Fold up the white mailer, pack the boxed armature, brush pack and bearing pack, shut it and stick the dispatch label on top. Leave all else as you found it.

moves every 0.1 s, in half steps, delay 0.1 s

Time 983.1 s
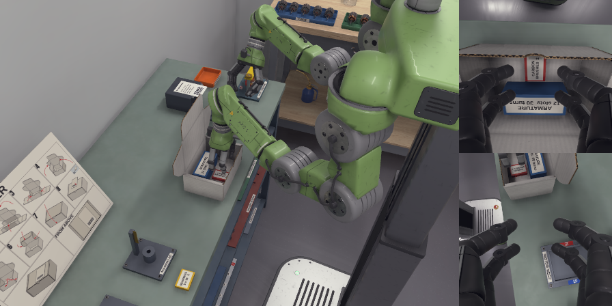C544 R517718552473582450412500548043t519470646i518530646m482529646r482470647e583674524 L501742490500600501468501405054t519535647i518465646m482465647r482535647e547688429

L492438485t500512500i500488500m500488500r500512500
L466440446499500502500
L437442404
L427460374500500504500e495498454
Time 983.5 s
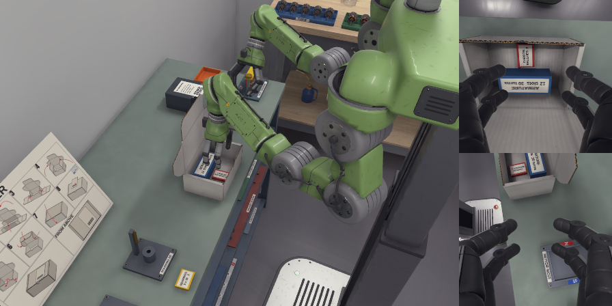C544 R517718552473582449412500548043t519470646i518530646m482529646r482470647e583674524 L493729480499600501468500405076t519546647i518454646m482454647r482546647e546683424

L427476359501500507500e504514449
L437490353502498510500
L446496353502498514500
L458502356501498516500
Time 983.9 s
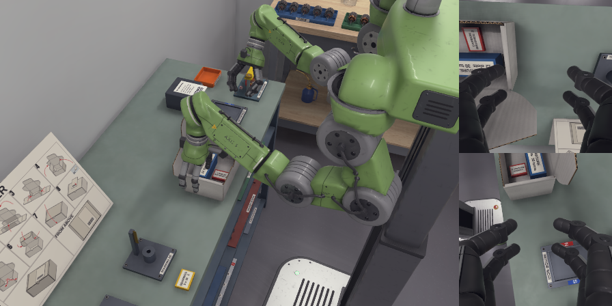C544 R517718551473582450412500548043t519470646i518530646m482529646r482470647e583675524 L480726453493600504468501405077t519546647i518453646m482453647r482547647e548685416

L469502364502498514500
L484504371503496517500
L494510382504496520500
L501524396504498520500
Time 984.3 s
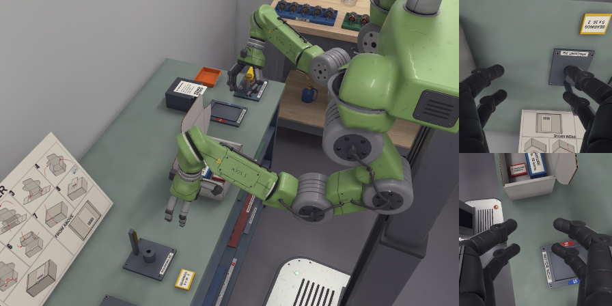C544 R517718551473582450412500548043t519470646i518530646m482529646r482470647e583675524 L474726425481598507470501405077t519547647i518453646m482453647r482547647e556691407

L503538406504498520500
L505548416504496520500
L506552421502496519500
L506554427503498517500
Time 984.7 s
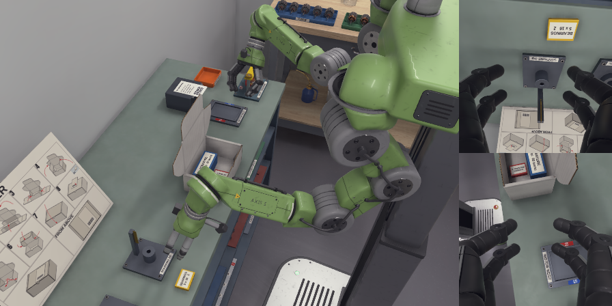C544 R517718551473582450412500548043t519470646i518530646m482529646r482470647e583675524 L474735405468594511472501404077t519547647i518453646m482453647r482547647e566698405

L505550438503498517500
L505530462
hold
L502502496
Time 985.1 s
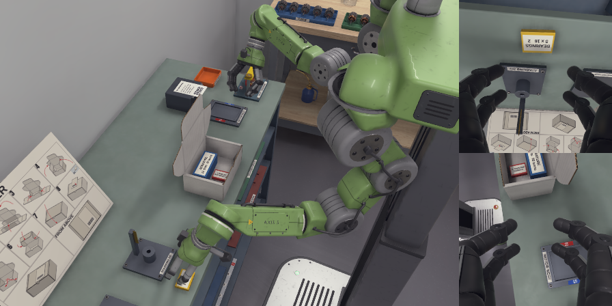C544 R517718551473582450412500548043t519470646i518530646m482529646r482470647e583675524 L475743395460591512472501404077t519547647i518453646m482453647r482547647e573702407

hold
L501504498
L498520499
L496540498
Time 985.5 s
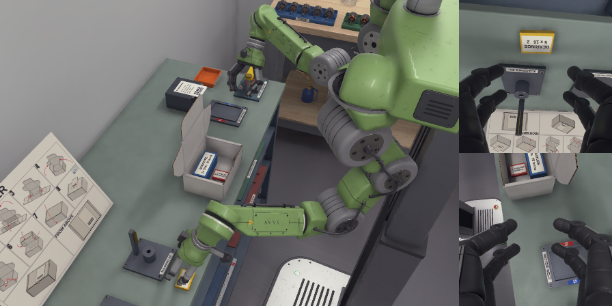C544 R517718551473582450412500548043t519470646i518530646m482529646r482470647e583675524 L474744395459591512473500404077t519547647i518453646m482453647r482547647e573703407

L498552499
L498554499
L500548500
L503542499
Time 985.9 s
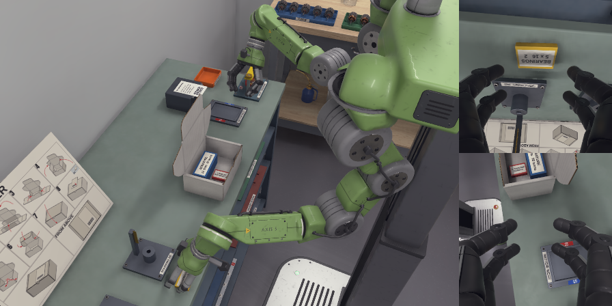C544 R517718551473582450412500548043t519470646i518530646m482529646r482470647e583675524 L474756395460591512472500404077t519547647i518453646m482453647r482547647e573705407

L503530499
L503520499
L501510498
hold
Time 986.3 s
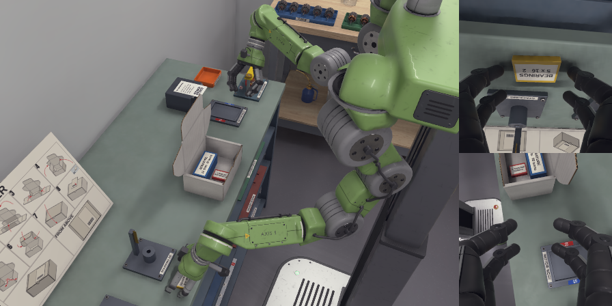C544 R517718551473582450412500548043t519470646i518530646m482529646r482470647e583675524 L473760395459591512472500404078t519546647i518453646m482453647r482547647e573706407

Li500500501
Lt500497500i500504501m500503500r500498500
Lt500491500i500509501m500509500r500492500
Lt500488500i500513501m500512500r500489500
Lt500488500m500512500r500489499
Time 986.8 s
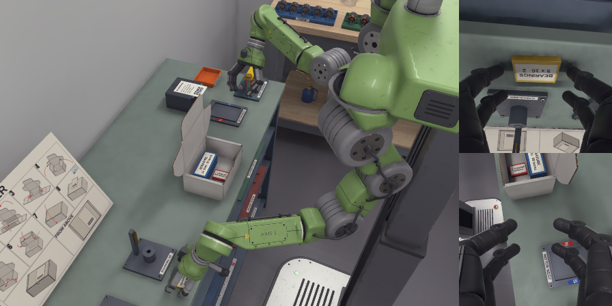C544 R517718551473582450412500548043t519470646i518530646m482529646r482470647e583675524 L473760395460591512472501404072t519542647i518454646m482458647r482542647e573706407

Lt500488500i500512500m500512500r500488500
Lt500494500i500512500m500506500r500489500
Lt500495500i500512500m500505500r500495500
Lt500498500i500501500m500501500
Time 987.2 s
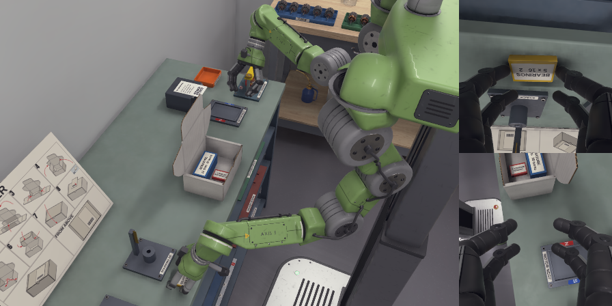C544 R517718552473582450412500548043t519470646i518530646m482529646r482470647e583675524 L473760395459591512473501404053t518531647i518462647m482470647r482529647e573706407

Lt500494498i500508498m500508498r500494498
Lt500489497i500514497m500513496r500488496
Lt500488497i500519497m500516496r500485496
Lm500510497r500490497
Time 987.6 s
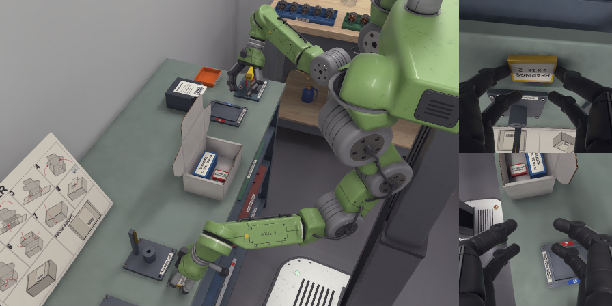C544 R517718552473582450412500548043t519470646i518530646m482529646r482470647e583675524 L473760395459591512473500404051t518529646i518463646m482480644r482520644e573706407

Lt500487497i500521497m500507498r500493498
Lm500504499r500496499
hold
L504502497
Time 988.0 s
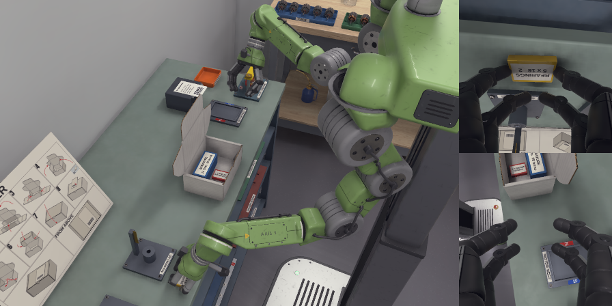C544 R517718552473582450412500548043t519470646i518530646m482529646r482470647e583675524 L473760395459591512473500404050t518529646i518463646m482489642r482512642e573706407

L503488499
L501470503
L499450506t500488497i500517497m500497501r500503501
L500442509t500492499i500512499m500492503r500508503
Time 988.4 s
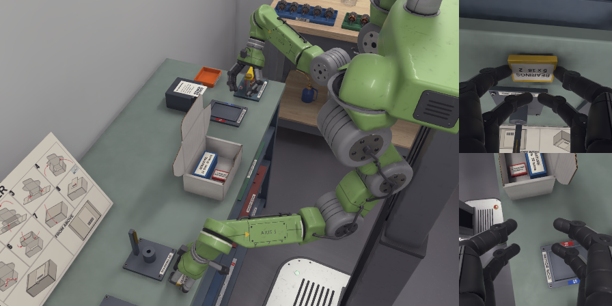C544 R517718551473582450412500548043t519470646i518530646m482529646r482470647e583675524 L473756396460591512473500404050t518529646i518463646m482489642r482511642e573705407

L498446508t500493499i500511499m500492503r500508503
L499458506t500491498i500513498m500496501r500504501
L499476502t500492498i500512498m500498500r500502500
Lm500499500r500501500
